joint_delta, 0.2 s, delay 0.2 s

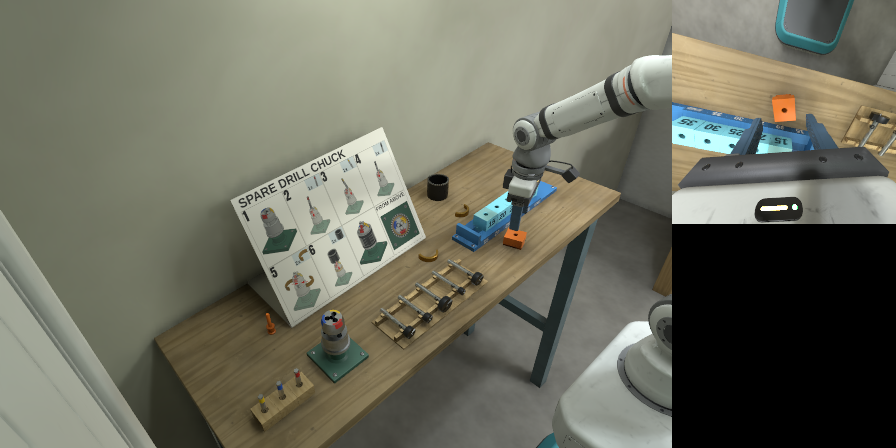R joints 13 9 121 0 50 149, 458 -89 985, 1 0 -100, -33 95 -1, 62. Torso joints 456. Base. Camera 2 753 1690, 65 -45 -61, -63 -77 -9

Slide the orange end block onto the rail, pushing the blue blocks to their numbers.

R501507509501484497500
